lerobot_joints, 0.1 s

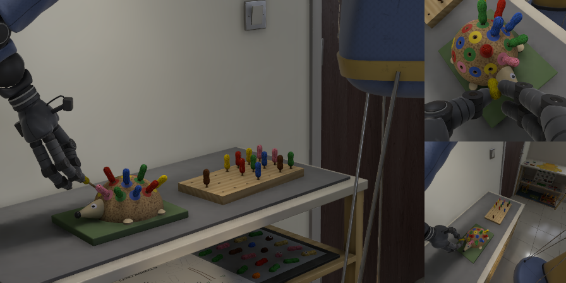R joints 91 11 -129 72 -78 24 47, 762 -151 926, -37 -25 -90, -22 96 -18, 8, tips 0 -15 177, 15 12 178, -15 20 178. Torso joints 901. Base. Camera 55 1146 1357, 28 -93 -25, -96 -28 -3
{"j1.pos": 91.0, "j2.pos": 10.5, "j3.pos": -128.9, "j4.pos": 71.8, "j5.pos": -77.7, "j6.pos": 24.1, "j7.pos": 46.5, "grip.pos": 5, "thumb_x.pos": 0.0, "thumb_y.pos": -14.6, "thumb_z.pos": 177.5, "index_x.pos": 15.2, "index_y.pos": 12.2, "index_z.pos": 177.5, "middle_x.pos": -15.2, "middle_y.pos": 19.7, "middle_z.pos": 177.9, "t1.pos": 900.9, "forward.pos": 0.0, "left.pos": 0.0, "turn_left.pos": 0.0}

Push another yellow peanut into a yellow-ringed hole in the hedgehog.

{"j1.pos": 90.9, "j2.pos": 10.6, "j3.pos": -128.8, "j4.pos": 72.0, "j5.pos": -77.6, "j6.pos": 23.8, "j7.pos": 46.7, "grip.pos": 0, "thumb_x.pos": 0.0, "thumb_y.pos": -3.5, "thumb_z.pos": 173.2, "index_x.pos": 15.2, "index_y.pos": -1.9, "index_z.pos": 171.8, "middle_x.pos": -15.2, "middle_y.pos": 19.6, "middle_z.pos": 177.9, "t1.pos": 900.8, "forward.pos": 0.0, "left.pos": 0.0, "turn_left.pos": 0.0}
